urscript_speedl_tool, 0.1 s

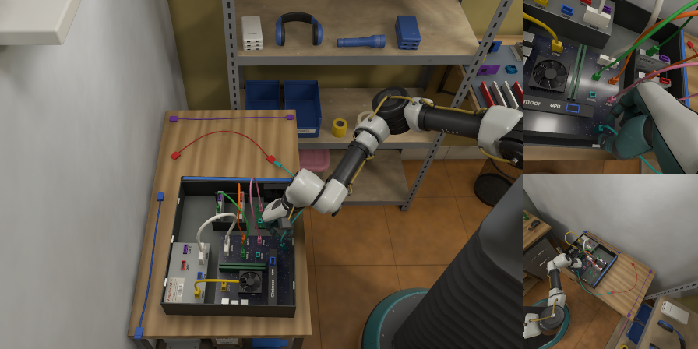R 56 1093 593, 26 94 -20, -88 32 36, 9, tips 15 30 125, 15 64 125, 7 44 74, -10 41 66, -21 39 60. Base. Camera 1215, 0 81 59, 100 0 0

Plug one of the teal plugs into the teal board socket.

speedl(in_tool([-0.021, 0.038, 0.047, 0.39, 0.07, -0.69]), a=5)
rq_move(231)
set_thumb([0.000, 0.000, 0.000])
set_index([0.000, 0.000, 0.000])
set_middle([0.000, 0.000, 0.000])
set_ring([0.000, 0.000, 0.000])
set_little([0.000, 0.000, 0.000])
set_base([0.000, 0.000, 0.00])
